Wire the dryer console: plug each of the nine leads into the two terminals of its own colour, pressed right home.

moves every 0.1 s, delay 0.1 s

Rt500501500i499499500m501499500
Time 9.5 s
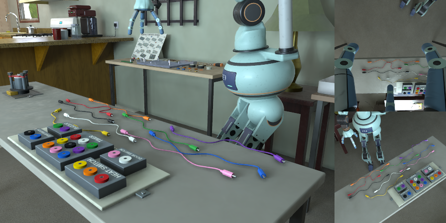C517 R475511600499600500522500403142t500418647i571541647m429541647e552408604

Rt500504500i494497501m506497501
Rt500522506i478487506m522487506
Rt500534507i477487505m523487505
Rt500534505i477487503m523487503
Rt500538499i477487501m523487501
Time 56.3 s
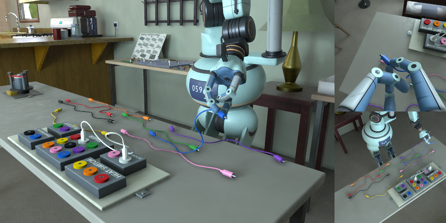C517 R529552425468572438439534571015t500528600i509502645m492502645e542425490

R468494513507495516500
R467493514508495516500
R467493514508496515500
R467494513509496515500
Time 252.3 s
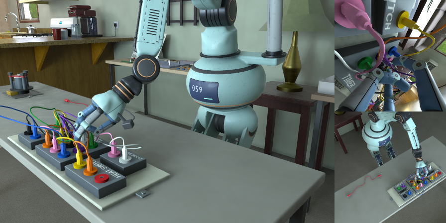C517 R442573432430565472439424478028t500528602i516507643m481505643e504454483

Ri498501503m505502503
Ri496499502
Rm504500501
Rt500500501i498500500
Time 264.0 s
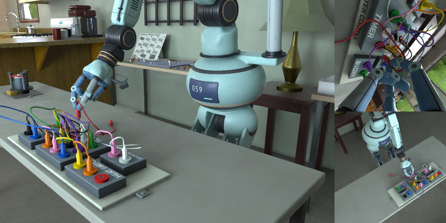C517 R434564458453575454446434448015t500528602i509502644m492503644e491437507

R494517495499501500500
R497506499
hold
hold
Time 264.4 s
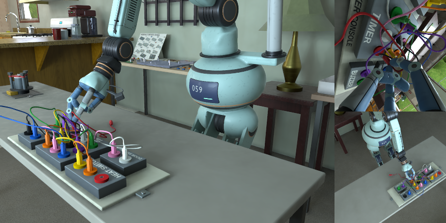C517 R432568457453575454445434449015t500528602i509502644m492503644e489441505

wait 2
R501503498500501498500
R501506496501503496500
R500507496
R500507499
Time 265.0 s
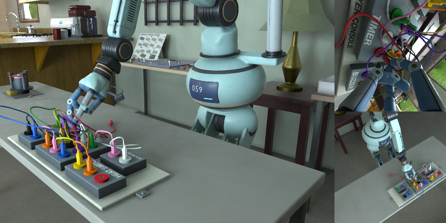C517 R432570456454577455442436450015t500528602i509502644m492503644e489443504

R500505503
R500501507
R500500508
R499500507
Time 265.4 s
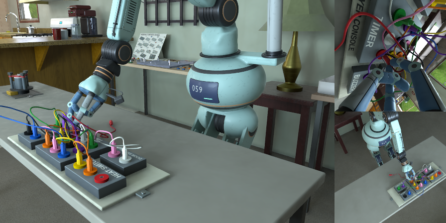C517 R433572457454577455441436450015t500528602i509503644m492503644e488443505

R499500503
R500499498
R500499495
R500500495
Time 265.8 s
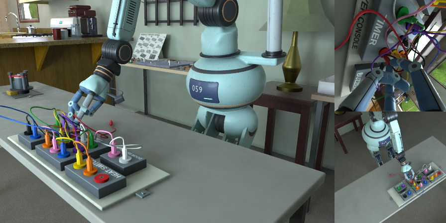C517 R432571458454577455441436450015t500528602i509503644m492503644e488443505

R500500497
hold
hold
hold
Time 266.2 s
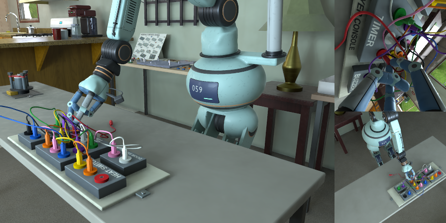C517 R432571457454577455442436450015t500528602i509503644m492503644e488443505

R501500501499500500500
R501500501499499501500
R501501501
R500503500
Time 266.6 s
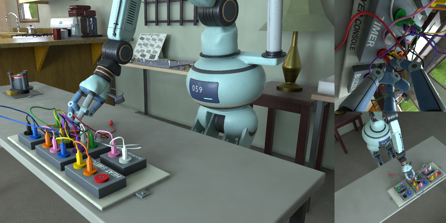C517 R433571457454576454442435450015t500528602i509503644m492503644e488443505

R500504500
R500505500
R501506501
R501506501
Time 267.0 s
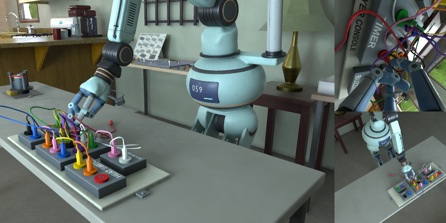C517 R433573457454576454443435450016t500528602i509503644m492504644e487445504

hold
R500503500
hold
hold
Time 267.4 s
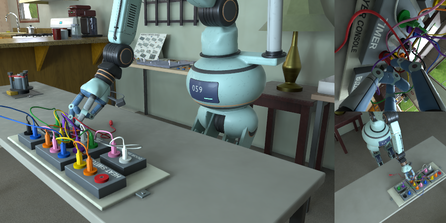C517 R433574457454576454443435450016t500528602i509504645m492505644e487445504

R500504500
R500506500
R500507501
R500508501
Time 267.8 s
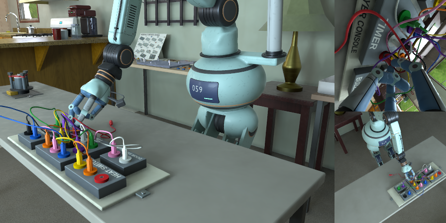C517 R433574457453576454443435450017t500528602i509506645m492507644e487446504

R501509501m512495493
R501509501i487494492m511494493
Ri486493492m511493493
R500508501
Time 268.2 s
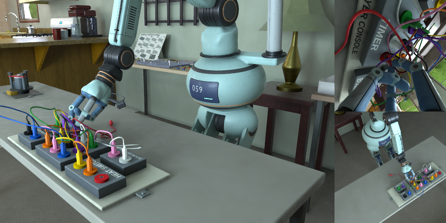C517 R433575457453575454443434451018t500528602i510507645m492508644e487446504

hold
hold
R500504500
R499501500
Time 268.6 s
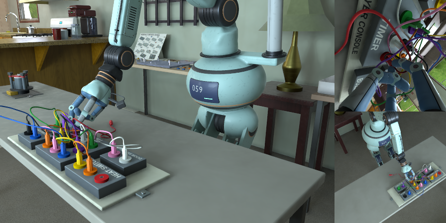C517 R433575458453575454443434451018t500528602i509507645m492508644e487446504

R498499499
R499497499
hold
hold
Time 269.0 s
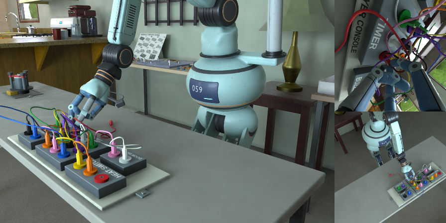C517 R433574457454576454443435450016t500528602i509504644m492504644e487445504

hold
hold
Rt500500499i504503499m495503499
Ri509505499m491505499
Ri509505499m491505499
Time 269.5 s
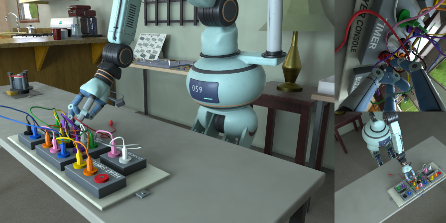C517 R433574457454576454443435450018t500528602i510505644m490505643e487445504

R499500500i510505499m491505500
Ri502502502m499501502
Rt500500501i498500503m502499503
Ri495498503m505498503
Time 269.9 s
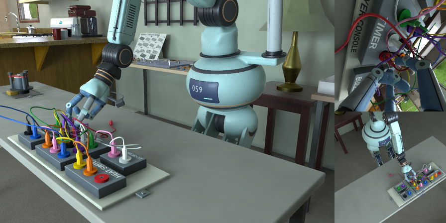C517 R432574457454576454442435450030t500528601i518509644m482510644e487445504

Ri496499502
Ri497499501
hold
hold
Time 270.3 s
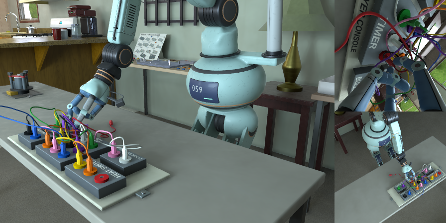C517 R433574457454576454443435450024t500528602i514508646m487508646e487445504

Ri491495499m508495499
Ri483490490m517490491
Ri481489488
Ri482490488m519490487
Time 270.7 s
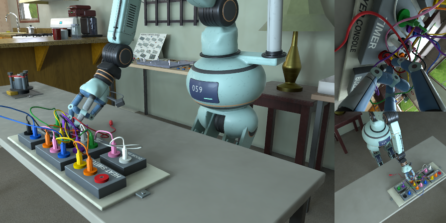C517 R432574457454576454443435450016t500528602i510503645m491503645e487445504

Rm520492486
Rm520494487
hold
Rt500500499i482495489
hold
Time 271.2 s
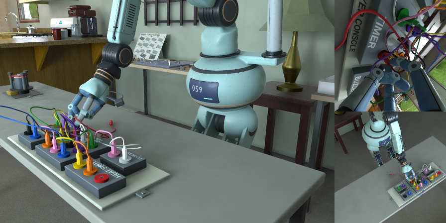C517 R432573457454576454443435450015t500528601i510502645m492501644e487445504

hold
R501500501
R501499501
R501496500
R501492500
R501489500
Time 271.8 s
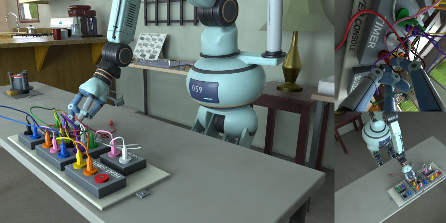C517 R432573457454576455442435450015t500528601i510499644m493499643e488444505

R501486501
R502485501
R500489500
R500494500t500500499
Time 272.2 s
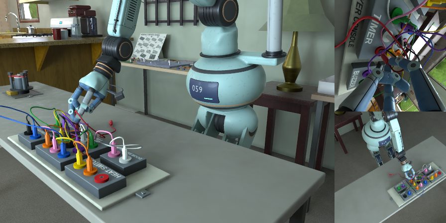C517 R433567457454576454443435450014t500528601i510499644m493498642e490440506

R500498500
hold
Rt500500501
R501500500t500500502
R505497500500501499500
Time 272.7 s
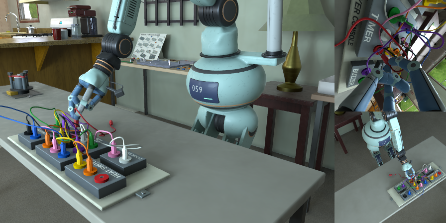C517 R433566457454576454443435450014t500528601i510499644m493498642e490439506

R509494499500502498500
R512494496
R512496492
R509501490
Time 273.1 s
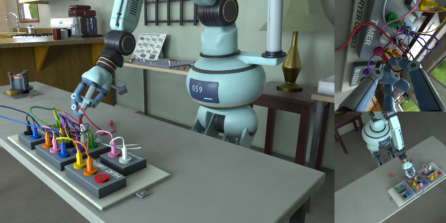C517 R437564455454577455441436451014t500528603i510499644m493498642e493437505

R505505490
R501507493500500499500
R496507497
R492507502
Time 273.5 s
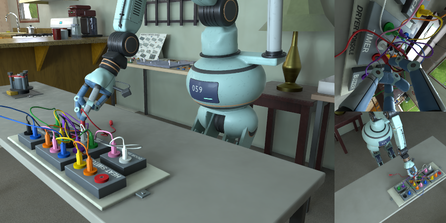C517 R438566452455577455440437451014t500528602i510499644m493498642e493439503

R489507506
R489506508
R489505507
R491505506
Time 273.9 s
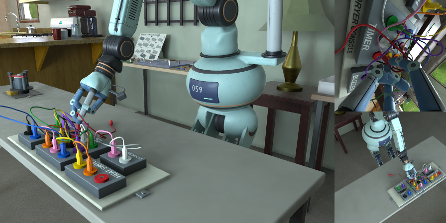C517 R434569455455577455440437451014t500528602i510499644m493498642e490442505

R494505504
hold
R499500501
hold
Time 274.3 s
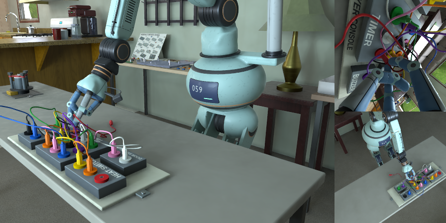C517 R432571456455577455440437451014t500528602i510499644m493498642e488443505

hold
R499500500502499500500
R499500500503499499500
R500501500502499499500
R500503500
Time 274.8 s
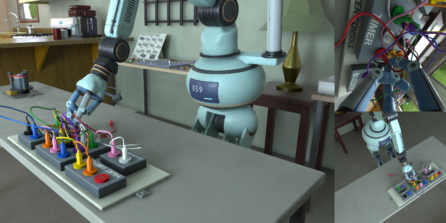C517 R431571456456579457440439449014t500528602i510499644m493498642e488443505

R500504500
R500505500
R501506501
R501506501
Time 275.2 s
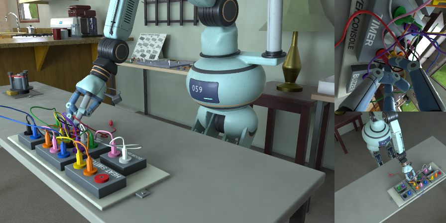C517 R431572456456579457440439448014t500528603i510499644m493498642e488444505

hold
hold
hold
R501505500
R501506500
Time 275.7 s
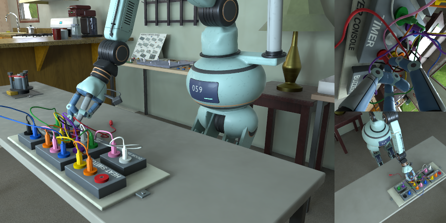C517 R431573456456579457440438449014t500528602i510499644m494499642e488445504

R501506501
R502507501
R502508501
R502509501
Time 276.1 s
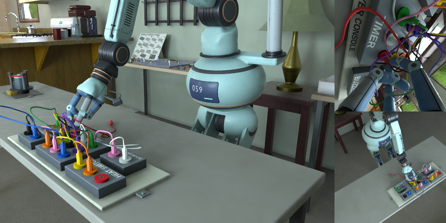C517 R432574457456578456441438449014t500528603i511501644m494501642e487445504

Rt500500498
Rt500500499
hold
hold
R501504500t500500501
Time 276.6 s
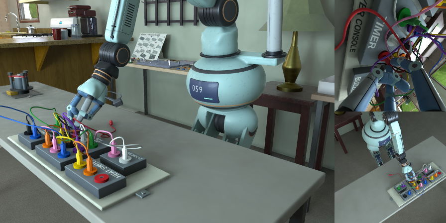C517 R432574457456578456441438449015t500528601i511502645m494502642e487445504

R500501499
R500499498
R500497498
R500497499
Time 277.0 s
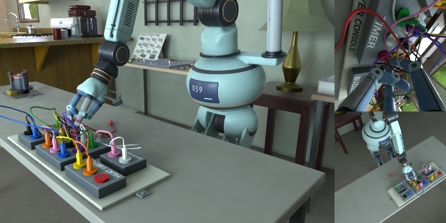C517 R432574456456579457440439448014t500528602i510500644m493500642e488445504

hold
R500498500t500500499
hold
Ri501502498m498503500
Ri509506499m488507502
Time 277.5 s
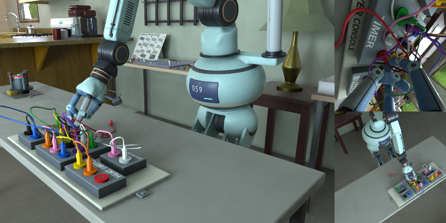C517 R431573456456579457440439448016t500528601i511499643m492499642e488445504

Rt500500501m489507501
Ri509506499m488507502
Ri503504502m496504503
Ri498503504m502502503
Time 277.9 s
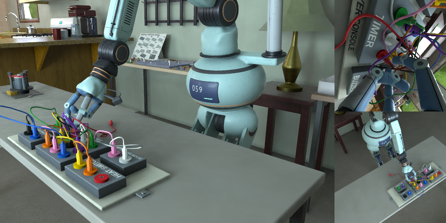C517 R431573456456579457440439448029t500528602i519505642m481506644e488444504

Ri495502503m505501502
Rt500500499i495501502
Ri497501501
Rt500500499
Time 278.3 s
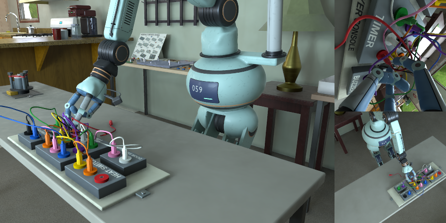C517 R432573456456579457440439448024t500528601i514507646m486507646e488444504

Rm501501501
hold
Rt500500501
R501499501
R506490506
R512481513501500500500
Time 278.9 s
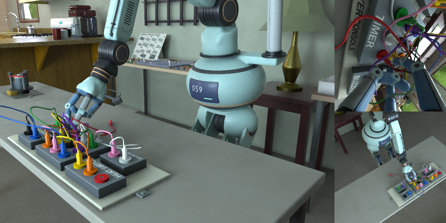C517 R432572457456579457440439448024t500528602i514508646m487508647e489442505

R517476518503499499500
R518477520506497498500
R514484517510494498500
R510492513513492497500
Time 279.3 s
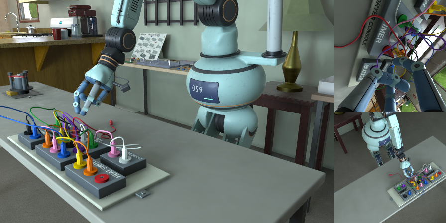C517 R439563464459582461441443443024t500528602i514508646m487508647e495431510

R507496510514492496500
R506497509514492497500
R507499510514491497500
R507501510515491497500
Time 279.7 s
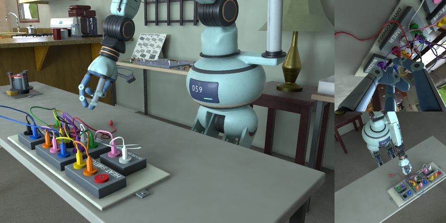C517 R443561469467591474447459425024t500528602i514508646m487508647e497428511

R506503510516491496500
R505504510516490495500
R505506511515490495500
R505507511515490495500
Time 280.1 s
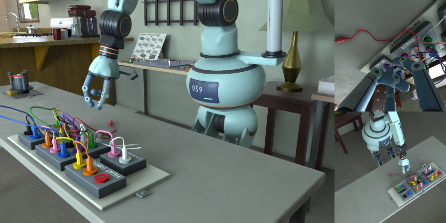C517 R446563475476597492458481411024t500528602i514508646m487508647e497430509

R505508510516490495500
R504508509516490495500
R504509509516491496500
R504510509516491496500
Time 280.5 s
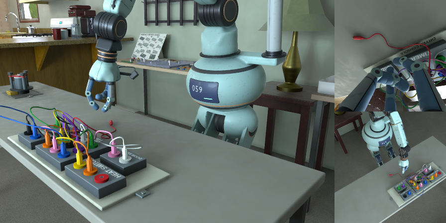C517 R448566480483598511471506404024t500528602i514508646m487508647e496435505

R504510509516491495500
R504509509516491495500
R503510509516491496500
R503511509516491496500
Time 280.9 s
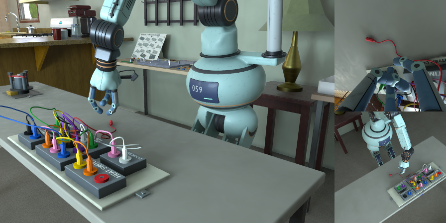C517 R450571484486594532486530406024t500528602i514508646m487508647e494442499

R503511509517491496500
R502511510517492496500
R502511510517492496500
R501511509517493497500
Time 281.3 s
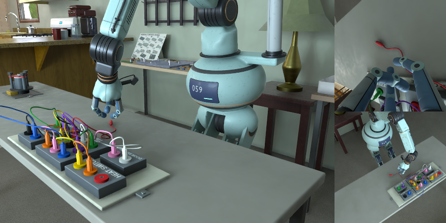C517 R451576490487582555502556417024t500528602i514508646m487508647e493453492

R501512509517493497500
R500512509516494497500
R499512509513495498500
R499511508510496499500
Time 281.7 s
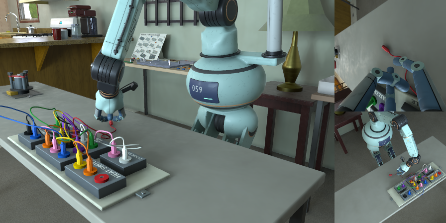C517 R451580494484568572512573433024t500528602i514508646m487508647e492466487

R499507505505498499500
hold
hold
hold
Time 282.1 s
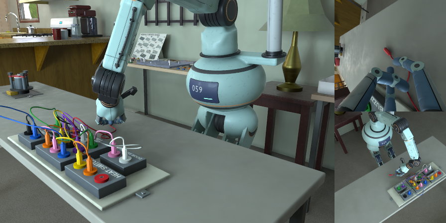C517 R450582496484565574513576437024t500528602i514508646m487508647e492469486

R499504513500498500500
R497508525500496500500
R496509525500497500500
R496508517
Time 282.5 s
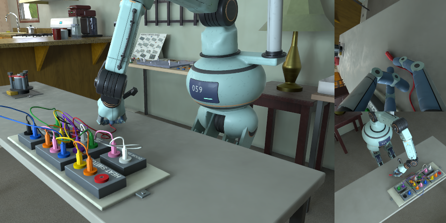C517 R449585504481565574516576437024t500528602i514508646m487508647e489468488

R498508509
R499508505
R500507501
R500505499
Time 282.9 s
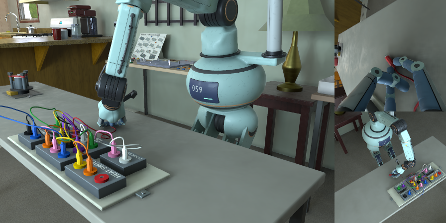C517 R449588506481565574516576437023t500528602i514507646m487506647e488470489

hold
Ri499502501m500503500
Ri499504501m499505500
Ri499506502m499507500
Ri490499499m509500498
R500502499i481492489m520492488
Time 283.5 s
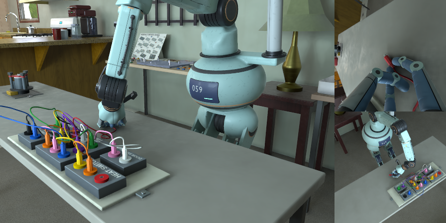C517 R449588506481565574516576437019t500528602i510506647m490507645e488471489

Rm520491487
Ri484494489m519491486
Rm520494486
Rm521496486
